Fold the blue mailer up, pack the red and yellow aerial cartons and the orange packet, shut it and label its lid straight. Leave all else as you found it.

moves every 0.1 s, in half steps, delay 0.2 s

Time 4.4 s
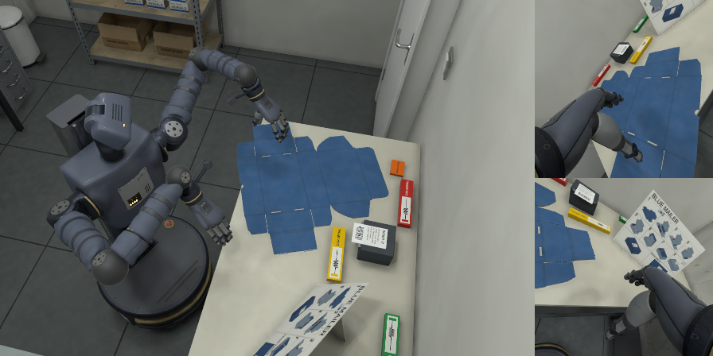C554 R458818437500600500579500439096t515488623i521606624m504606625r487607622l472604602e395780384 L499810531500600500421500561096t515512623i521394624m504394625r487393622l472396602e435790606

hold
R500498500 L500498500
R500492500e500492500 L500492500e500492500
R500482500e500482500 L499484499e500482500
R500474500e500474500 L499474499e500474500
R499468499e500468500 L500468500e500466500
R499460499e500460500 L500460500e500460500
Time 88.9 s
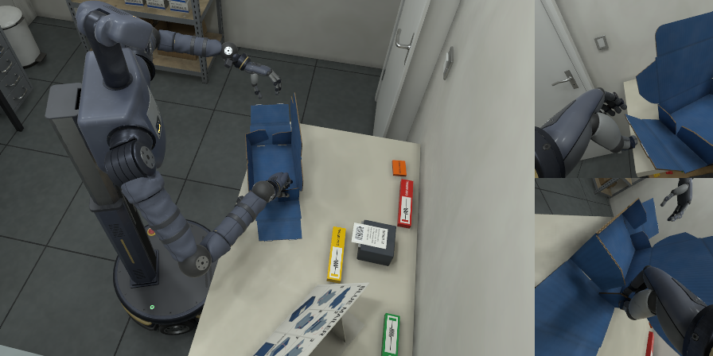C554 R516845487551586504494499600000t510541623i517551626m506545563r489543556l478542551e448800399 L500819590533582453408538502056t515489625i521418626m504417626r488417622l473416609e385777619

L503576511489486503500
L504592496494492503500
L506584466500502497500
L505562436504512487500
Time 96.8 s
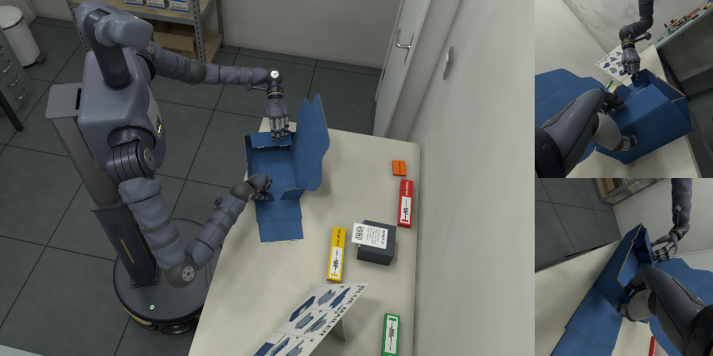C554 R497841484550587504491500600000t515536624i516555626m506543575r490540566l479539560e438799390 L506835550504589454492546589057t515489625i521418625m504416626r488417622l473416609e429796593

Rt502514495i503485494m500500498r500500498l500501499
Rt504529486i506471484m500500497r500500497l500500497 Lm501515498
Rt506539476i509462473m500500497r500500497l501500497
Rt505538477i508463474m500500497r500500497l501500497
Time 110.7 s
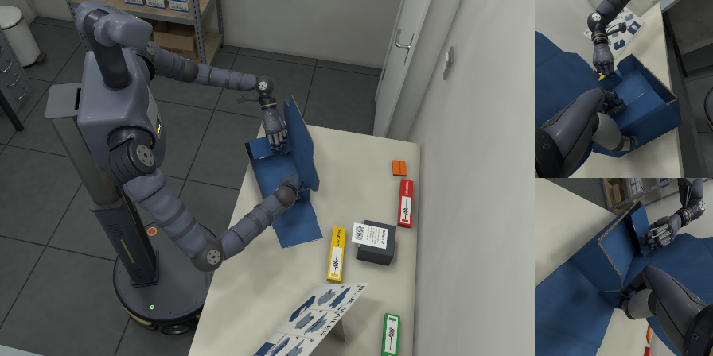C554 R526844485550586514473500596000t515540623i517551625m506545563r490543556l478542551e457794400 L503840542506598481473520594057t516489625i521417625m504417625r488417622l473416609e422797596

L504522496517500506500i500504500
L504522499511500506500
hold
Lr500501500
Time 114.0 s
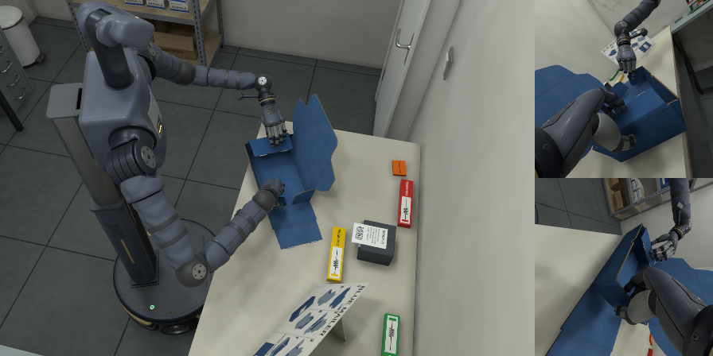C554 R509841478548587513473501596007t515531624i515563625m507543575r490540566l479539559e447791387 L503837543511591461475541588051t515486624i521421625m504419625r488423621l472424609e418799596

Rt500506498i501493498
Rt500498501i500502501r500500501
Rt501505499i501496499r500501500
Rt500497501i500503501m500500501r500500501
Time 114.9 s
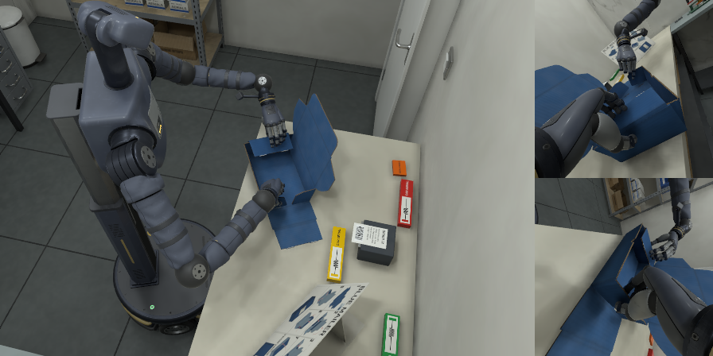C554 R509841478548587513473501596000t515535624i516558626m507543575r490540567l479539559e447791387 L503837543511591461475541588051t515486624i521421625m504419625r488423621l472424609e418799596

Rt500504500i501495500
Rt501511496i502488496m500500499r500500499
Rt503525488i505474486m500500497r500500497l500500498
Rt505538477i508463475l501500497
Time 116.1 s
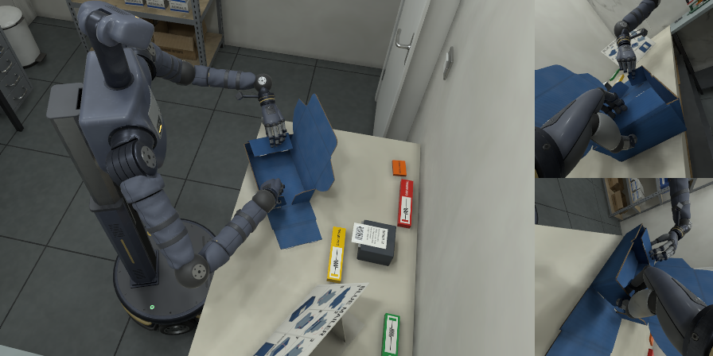C554 R509841478548587513473500596000t516541624i517552625m507543567r490540559l479540553e447791387 L503836543511591461475541588051t515486624i521421625m504419625r488423621l472424609e418799596

hold
R503504500m500501498r500501499l500501499 L500504497504500501500
R507508502 L502506493510502502500
R508510503 L500508492511502503500
R508512500m500501499r499502499 L502510490513502504500
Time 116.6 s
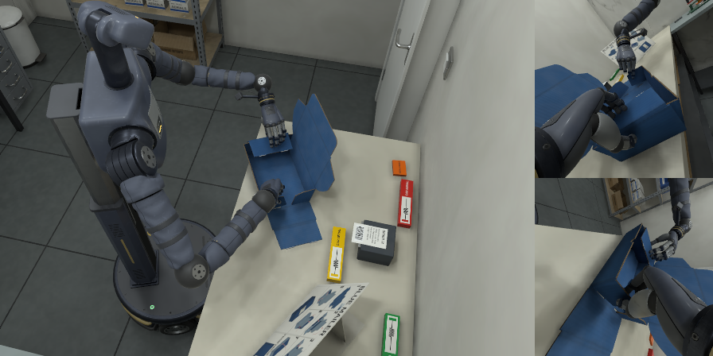C554 R509842478548587513473500596000t516541624i517552625m507544564r490541557l478541551e447791387 L503837543511592462475540588051t515486624i521421625m504419625r488423621l472424609e418799596

R508522500 L502510490513500504500
R507530502 L502512490510500504500
R503526500
hold
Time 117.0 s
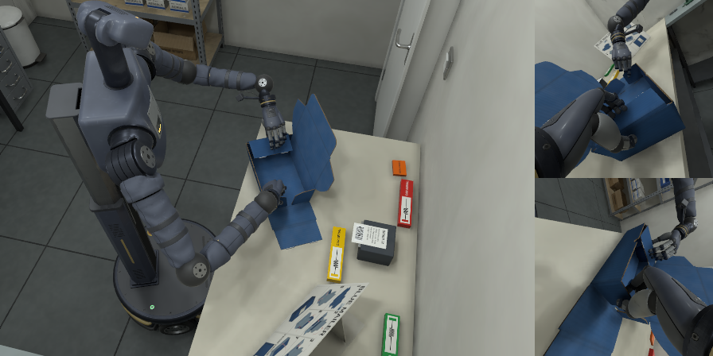C554 R511843478548587513473500596000t515541624i517552625m507545563r490542556l478542551e448792389 L503837542509595469475533591051t515487624i521422625m504420625r488423621l472424609e420798596

hold
L500510497503500500500
hold
hold
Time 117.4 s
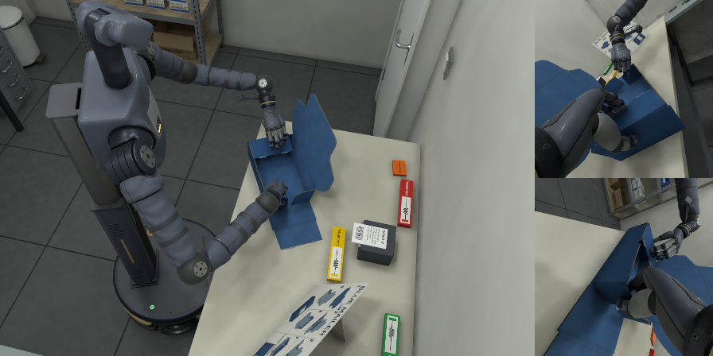C554 R512845479549586514473500596000t514541624i517552625m507545563r490543556l478542551e448793390 L503838541508595471475530592052t515488624i521422625m504420624r488423621l472424609e420798596

L500514494
L502516493
L503518492
Rt505529485i506470483 L502520490
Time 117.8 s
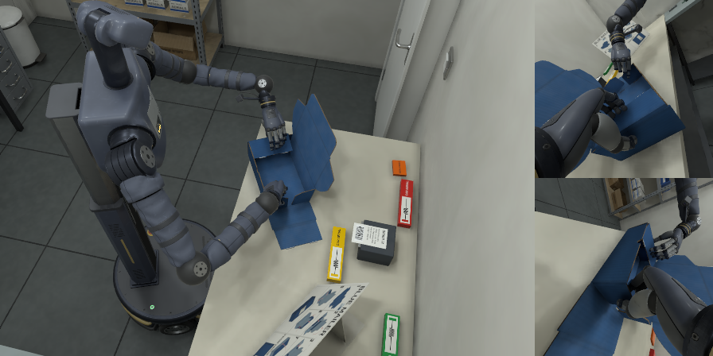C554 R512845479549586514473500596000t514541624i517552625m507545563r490543556l478542551e448793390 L503838541509595471475530592052t515488624i521422625m504420625r488423621l472424609e420798596

Rt502510496i502489496
R499512496t500499500i500501500
R499510496t500498500i500502500
R501506496t501497500i500503500
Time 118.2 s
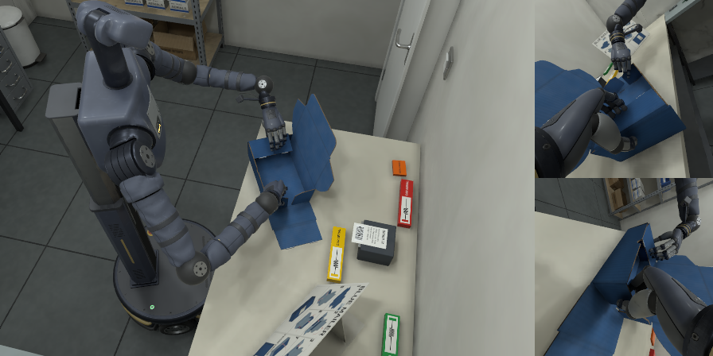C554 R512845479549586514473500596000t514541624i517553625m507545563r490543556l478542551e448793390 L503838541509595471475530592054t515490624i521422625m504420624r488423621l472424609e420798596

R503500497t501497500i500504500
R503498497t501488500i499512499m500499505r500498504l500499504
R504496499t500481501i498519500m500499504r500499503l500499503
R504496499m500499507r500498506l501498506
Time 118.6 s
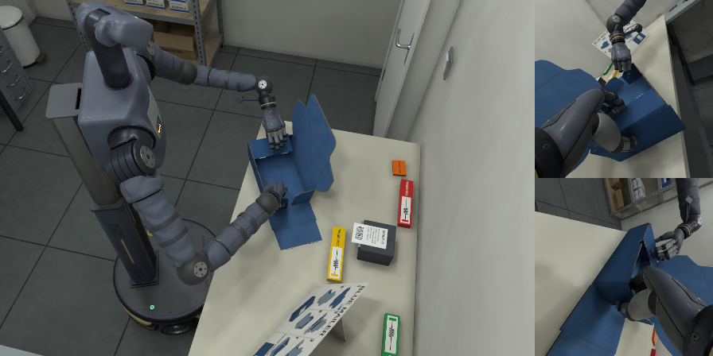C554 R511846478548587513473501596000t514536624i516557625m507545563r490543556l478542551e448793389 L503838541509595471475530592055t515490624i521421625m504419624r488423621l472424609e420799595

R504496499t500491500m500501504r500500504l500499503
R504498499m500500506r500500504l500500503
Rr500500502l500500502
Rr500500502
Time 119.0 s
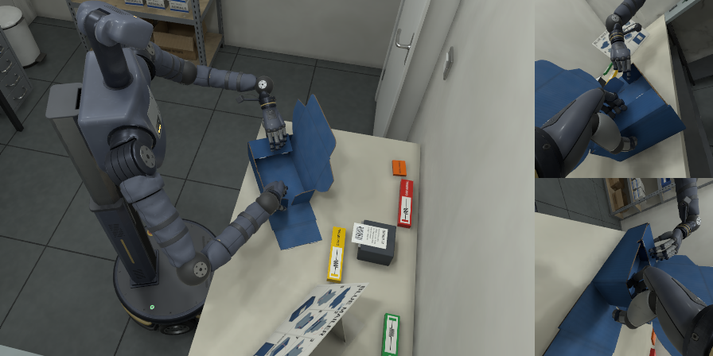C554 R512845478548587513473501596025t514519625i515575625m507544570r490541562l478539557e448792389 L503838541509595471475530592055t515490624i521421625m504419624r488423621l472424609e420799595

Rm499500501r500500502l501500501
Rl501500501
Rr500499501
hold
R504502499
hold
Rm500500501
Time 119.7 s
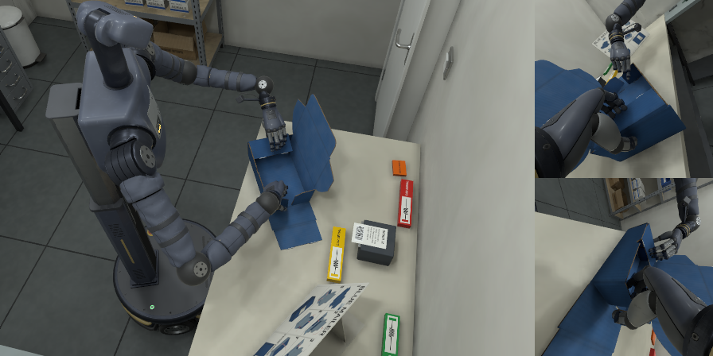C554 R512844478548587513473501596026t515518624i515575625m506544574r490540566l479539559e448792389 L503838541509595471475530592055t515490624i521421625m504419624r488423621l472424609e420799595

R503502500
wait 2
R532498508501502496500
R561494514503500492500
R573492515503500489500
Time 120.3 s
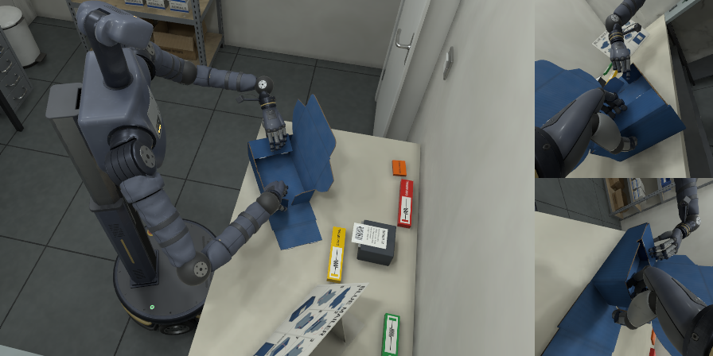C554 R512844478548587513473501596026t515518624i515575625m506544574r490540566l479539559e448792389 L503838541509595471475530592055t515490624i521421625m504419624r488423621l472424609e420799595

R571492515504500487500
R571492515504500487500
R566492514503500489500
R542496509502500493500
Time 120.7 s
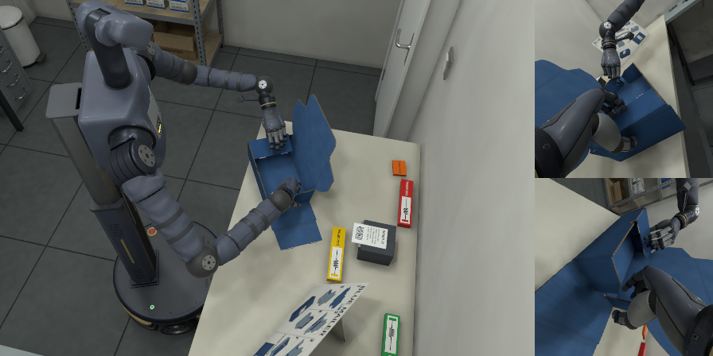C554 R526843481555582515473500596026t515518624i515575625m506544574r490540566l479539559e454793396 L503838541509595471475530592055t515490624i521421625m504419624r488423621l472424609e420799595

hold
R503500500
Rt500504500i500495500
Rt500508500i500491500
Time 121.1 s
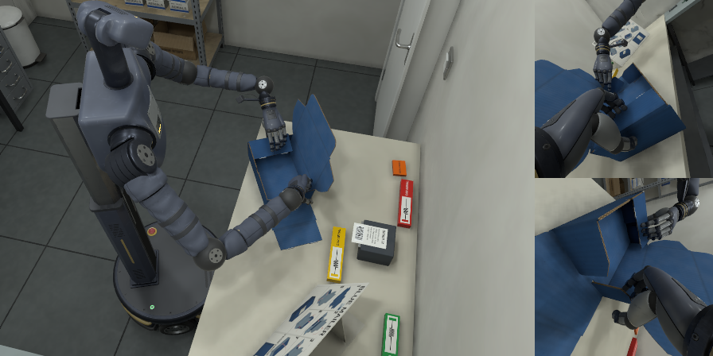C554 R535841484559579516473500596026t515518624i515575625m506544574r490540566l479539559e458793400 L503838541509595471475530592055t515490624i521421625m504419624r488423621l472424609e420799595

Rt501511498i501489498m500500499r500500499l500500499
Rt500502500i500497500m501500500r500500501l500500501
Rt500502500i500497500r500500501l500500501
Rm500500501
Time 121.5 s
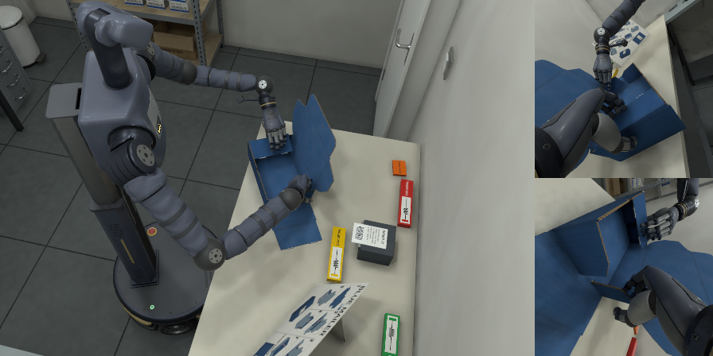C554 R535841483559579516473500596015t515526624i515567625m506544574r490540566l479539559e458793400 L503838541509595471475530592055t515490624i521421625m504419624r488423621l472424609e420799595

Rt500503500
Rt501509498i501490497m499500499r500500499l501500499
Rt502524492i504476491m500500497r500500497l501500497
Rt500502500i500498500m500500499r500500499l501500500
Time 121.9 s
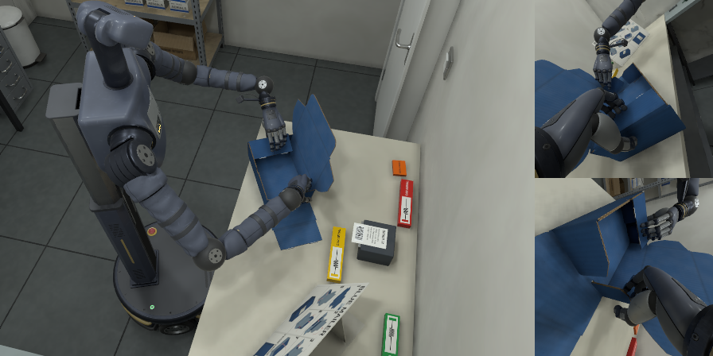C554 R535841483559579516473501596011t515528624i515564625m506544574r490540566l478539560e458793400 L503838541509595471475530592055t515490624i521421625m504419624r488423621l472424609e420799595

Rt501506498i501495499m500500498r500500498l500500499
Rt502519492i503483492m500500497r500500497l500500498
Rt504532484i506471483
Rt504529485m500500497r500500497l501501498
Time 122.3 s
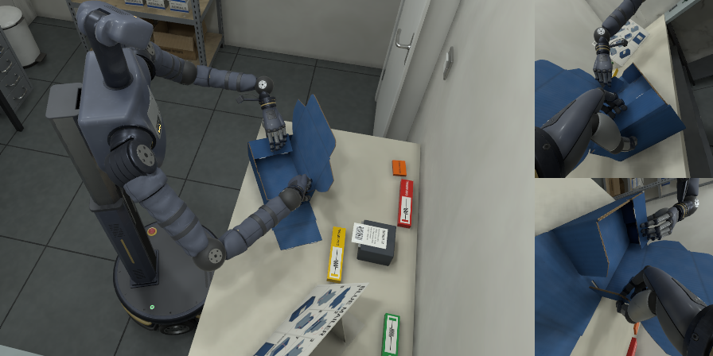C554 R535841483559579516473500596000t516537622i517555623m506544572r490540565l479539559e458793400 L503838540509595471475530592055t515490624i521421625m504419624r488423621l472424609e420799595

Rt504530484i505471483m500500497r500500497l501501498
Rm500500497l501501498
Ri506471482m500500497r500501497l500500498
Rm500500497l500500498
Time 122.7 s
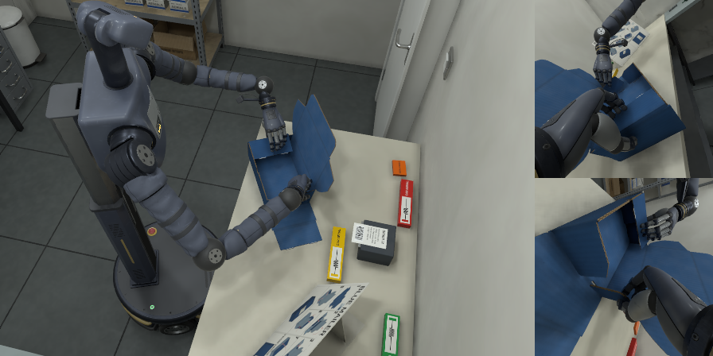C554 R535841484559579516473500596000t516541622i517552623m506544568r490540560l479540555e458793400 L503838540509595471475530592055t515490624i521421625m504419624r488423621l472424609e420799595

hold
Rt505531483m500501498r500501498l500501498
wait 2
R501510499m500500499r500501499
R500518497
R497522497 L500514494
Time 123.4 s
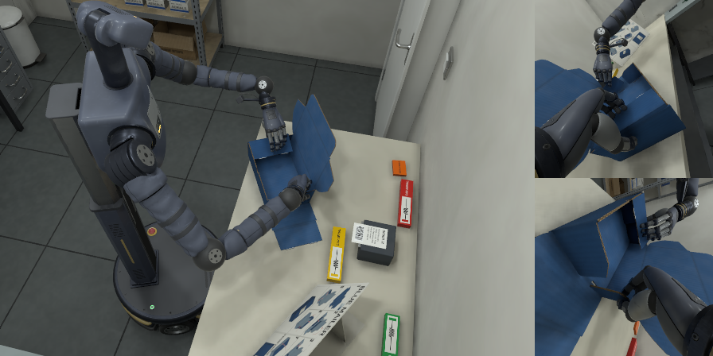C554 R535841483559579516473500596000t516541622i517552623m506545563r490542557l478541551e458793400 L503838540509595471475530592055t515490624i521421625m504419624r488423621l472424609e420799595

R493524498 L502512493
R490526498 L503510492
R487528498 L502510490
R485528496
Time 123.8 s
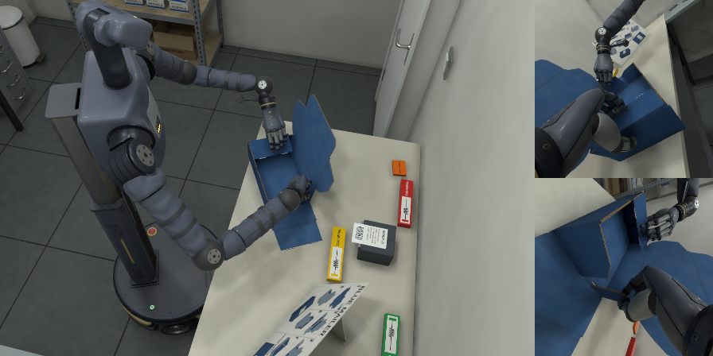C554 R535841484560578517473500596000t514541622i517552623m506545563r490542556l478541551e457794400 L503838540509595471475530592055t515490624i521421625m503419625r488423621l472424609e420799595

R482530495
R482530495
R482530495
hold
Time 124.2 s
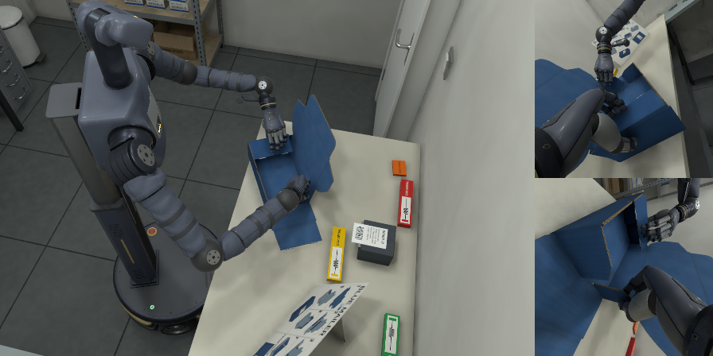C554 R534842484561577517474500596000t512541621i517552623m506545563r490542556l478541551e457794399 L503838540509595472475530592056t514491624i521422625m504420625r488423621l472424609e421799595

hold
hold
L501504496490502498500
L500500497479502495500
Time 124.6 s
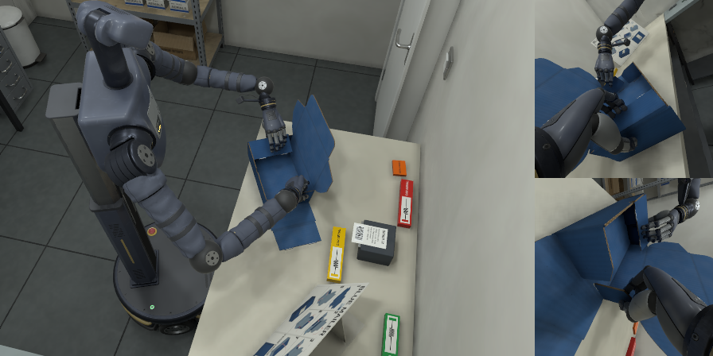C554 R533842483561577517474500596000t511541621i517552623m506545563r490542556l478541551e456794399 L503839540508596472475529592056t514491624i521422625m504419625r488423621l472424609e421799595

R492526497 L501500496479502495500
L504502496486500497500
hold
hold
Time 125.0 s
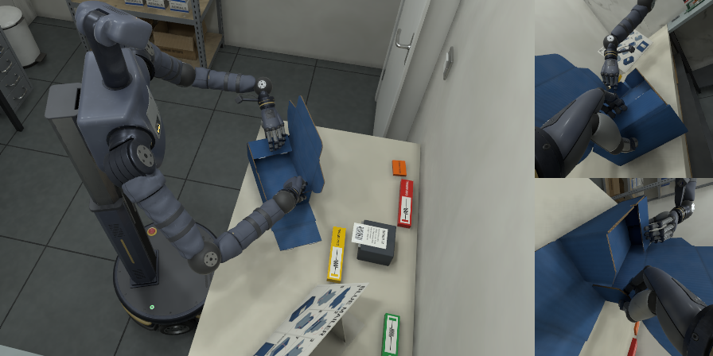C554 R531843483561578517473500596000t512541621i517552623m506545563r490542556l478541551e455794398 L503838540511592461477540589057t515492624i521421625m504420625r488423621l472424609e419800594

R494524497
R492526497 L504506493500500503500
R492526497 L504510490513500504500i500500499m500501500
L504514487527500507500
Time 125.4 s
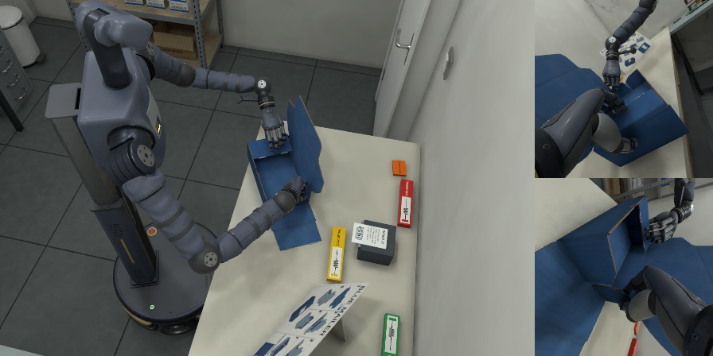C554 R531843483561578517473500596000t512541621i517552623m506545563r490542556l478541551e455794398 L503838540511591460476541588057t515493624i521421625m504420625r488423621l472424609e418800594

L504516485534500509500
L506518486532500510500t501489500i500502500e530482505
L506520489528500509500t502485500i500504501m500501500
L504522490524500507500
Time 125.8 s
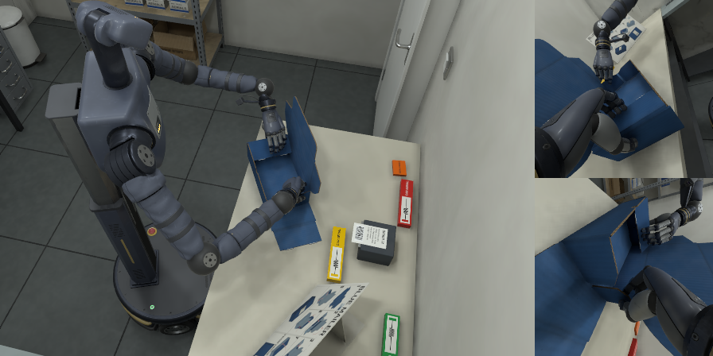C554 R530843483561578517473500596000t512541621i517552623m506545563r490542556l478541551e455794398 L503840539506598480475521594057t514492624i521421625m504420625r488423621l472424609e422798595

L504524493520500506500t502485499i500503500m500502500
L503526497513500504500t501485499
L503526500508500503500t501485499i500502500m500502500r500501500
L500524503t501485499i500502500
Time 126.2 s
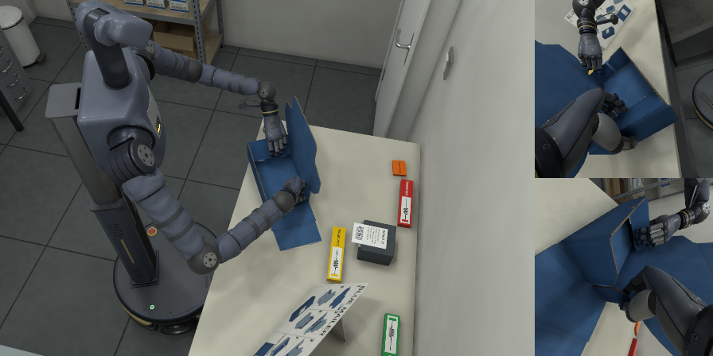C554 R530843483561578517473500596000t512541621i517552623m506545563r490542556l478541551e455794398 L503843539501600497474503596050t515488624i521426625m504422625r488423621l472424609e427796595

R497522500 L500520503501500501500t501484498i500505499m500503499l500501500
L501516504t501484498i500506499m500504500r500501500l500503500
L501514504t501485497i500506499l500503500
L501514504497500500500t501485497i500507499m500504500r500501500l500503500
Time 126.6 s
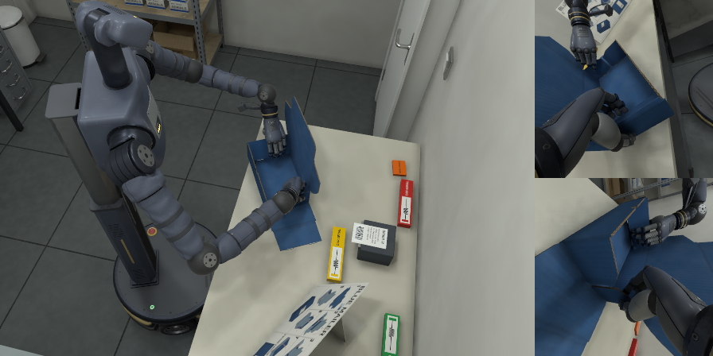C554 R530843483561578517473500596000t512541621i517552623m506545563r490542556l478541551e454794398 L502847541500600500474500596041t515482624i521428625m504424625r488424621l472424609e427796595

L500510506t501485497i500507499m500504499r500501500l500503500
L500508506494500500500t501485497i500507499m500504499r500502500l500503500
L501506507493502498500t502485497i500508498m500504499l500503500
L501504507493502498500t502486497i499509498r500502500
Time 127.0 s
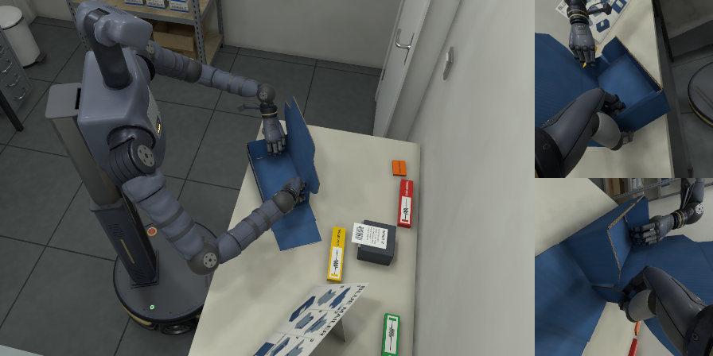C554 R530843483561578517473500596000t512541621i517552623m506545563r490542556l478541551e454794398 L501848543500600500474500596027t515474623i521433624m504430624r488425621l472429609e426796595

L501504504490502498500t501486497i499511497m500503500r500502500l500503500
L501504504490502498500t501486496i499513496m500504499
L503502506489504497500t502485496i500514496m500505499r500502500l500502500
L503502506487506498500t502485496i500515496m500505499r500502500l500502500
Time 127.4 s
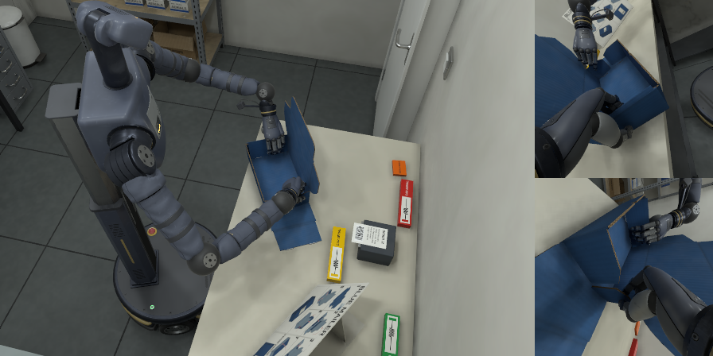C554 R530843483561578517473500596000t512541621i517552623m506545563r490542556l478541551e454794398 L501848544502600494475507597020t515468622i520434624m504433624r488427621l472432609e424796596

L503502506487506498500t502484495i500515495m501505499r500502500
L501502504486504497500t501484494i499517494m501506498r500502500l500503500
L501500504486504497500t501483494i499518493m500507498r500502500
L503500506486506497500t501483494i499519493r500503500
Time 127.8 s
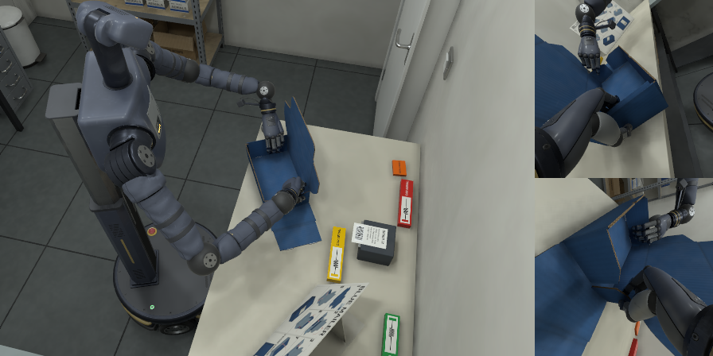C554 R530843483560578517473500596000t512541621i517552623m506545563r490542556l478541551e454794398 L501848545504599485479515596015t516465622i521435625m504435624r488430621l472434609e423797596

L503500506484506498500t501482494i500520493m500507498
L501500504484506498500t502481493i500521492m501508497r500503500l500501500
L501498504484508498500t501480493i500522492m501509497r500503500l500502500
L503500503484506498500t501479492i499523491m500509496
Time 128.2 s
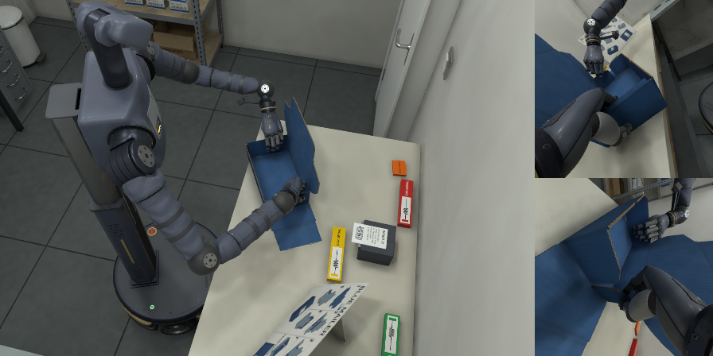C554 R530843482560578517473500596000t512541621i517552623m506545563r490542556l478541551e454794398 L501848545505597474483526595012t516463622i521436625m504436624r488433621l472437609e422798596

L503500503490504498500i499524490m500509496r500503499
Lt501479491i499523490m500508496r500503499l501502500
L504498499
Lt501477490r500502500
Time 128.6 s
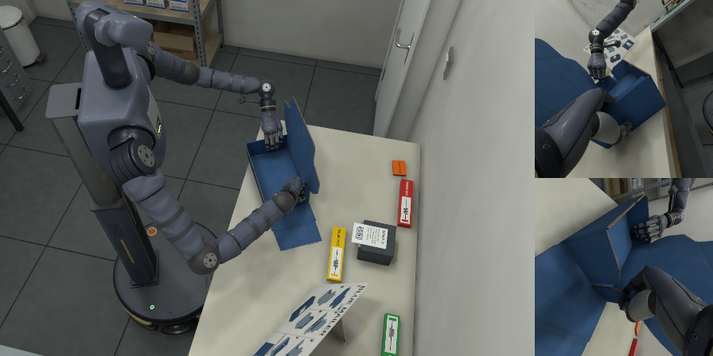C554 R530843483560578517473500596000t512541621i517552623m506545563r490542556l478541551e454794398 L501848546505594467486533593006t516461621i520439625m504440624r488436621l472438609e422798594

Lt501475489i499523489
hold
Lt501474487i498524488m501508496r500502500
Li495522489
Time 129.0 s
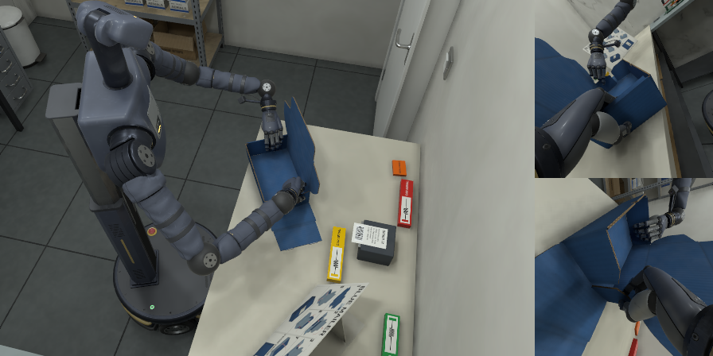C554 R530843483560578517473500596000t512541621i517552623m506545563r490542556l478541551e454794398 L501848546505594468486533593005t517461622i524440625m504441623r488439620l473440609e423798594

hold
L503500500494500500500t501474488i501523489r500502500
L504500499493500498500
L504500499492500500500
